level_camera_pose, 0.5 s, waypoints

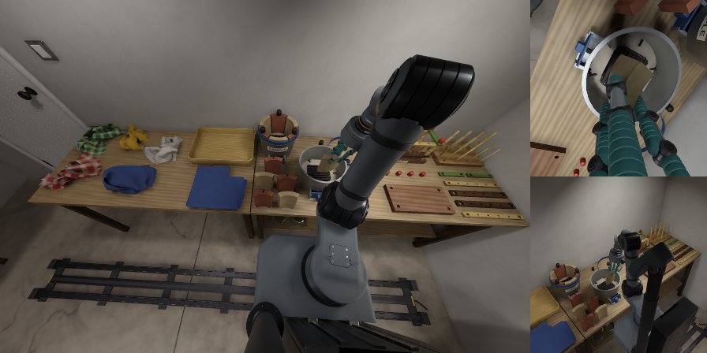R 294 585 466, -12 98 13, -93 -16 34, 32. Base. Camera 900, 0 84 54, 100 0 0
R574646367488598513407484534032 B500500500

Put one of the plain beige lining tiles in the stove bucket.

R574663361487598512417483554000
